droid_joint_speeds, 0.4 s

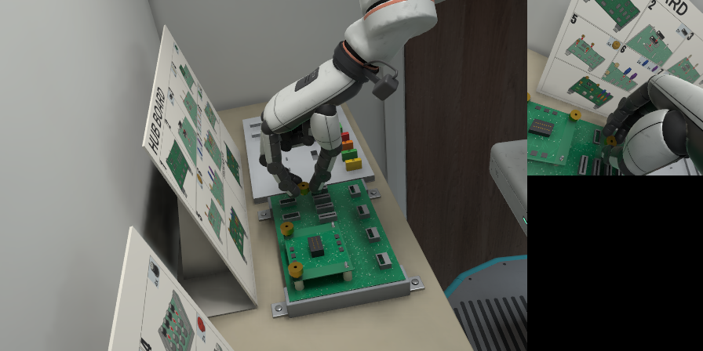R joints -23 -8 123 -46 40 46, 558 151 82, 5 0 -100, 99 -15 5, 11, tips 21 50 177, 34 82 178, 9 82 178, -14 59 85, -30 57 77. Torso joints 393. Camera 528 809 561, 11 -82 -57, -99 -2 -17

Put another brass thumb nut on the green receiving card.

[-0.44, 0.03, -0.02, -0.10, 0.00, 0.12, 1.00, 0.000, 0.000, 0.000, 0.000, 0.000, 0.000, 0.000, 0.000, 0.000, 0.000, 0.000, 0.000, 0.000, 0.000, 0.000, 0.000]
